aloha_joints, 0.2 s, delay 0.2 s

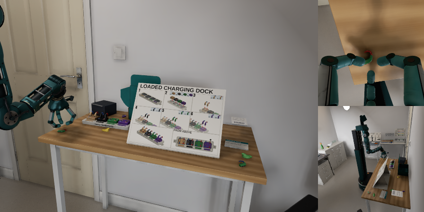R joints 3 -2 118 30 -88 126, 411 28 35, 8 -7 -99, -57 -82 1, 30, tips 0 -24 136, 20 12 137, -20 12 136. Torso joints 691. Base. Camera -416 -767 446, 91 31 -27, 33 -94 3
[0.050, -0.043, 2.064, 0.519, -1.539, 2.198, 0.20, 0.000, -0.024, 0.136, 0.020, 0.012, 0.137, -0.020, 0.012, 0.136, 0.691, 0.000, 0.000, 0.000]

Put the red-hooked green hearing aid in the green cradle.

[0.070, -0.031, 2.032, 0.530, -1.531, 2.346, 0.21, 0.000, -0.024, 0.137, 0.021, 0.012, 0.137, -0.020, 0.012, 0.137, 0.691, 0.000, 0.000, 0.000]
